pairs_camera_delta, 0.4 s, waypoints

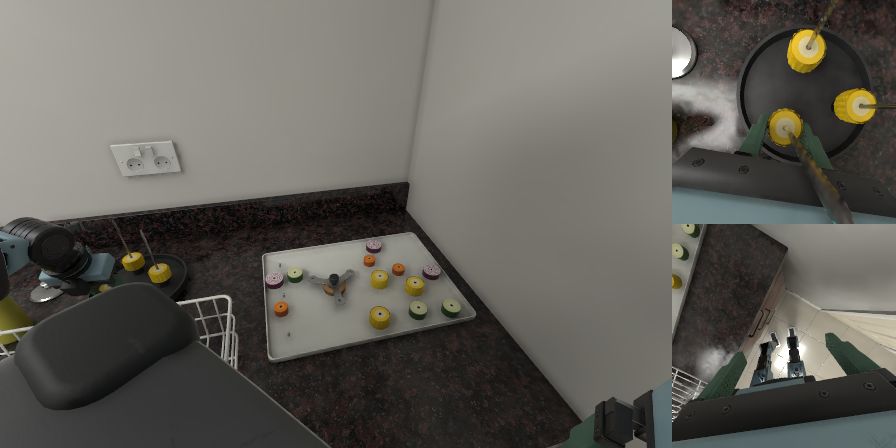R 239 205 211, 9 75 66, 82 32 -47, 110. L -507 148 673, -3 57 82, 99 -8 10, 42. Base. Head 35 34. Camera 553, 0 -83 -56

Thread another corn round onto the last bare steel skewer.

R: position x=+0 y=+0 z=+0 | L: position x=+0 y=+0 z=+0 rotation rx=-0.1 ry=-0.1 rz=+0.0 grip=+15 | base forward=+0 left=+0 turn_left=+0.0 | head pan=-0.1 tilt=+0.0
